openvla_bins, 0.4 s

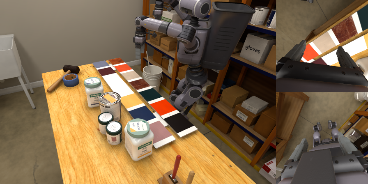R 161 -545 1432, -2 82 57, 28 -55 79, 94. L 14 -255 1169, -2 82 57, -28 55 -79, 94. Camera 1588, 2 -82 -57

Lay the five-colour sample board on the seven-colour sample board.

104 150 136 98 110 177 223 123 155 105 150 127 153 193
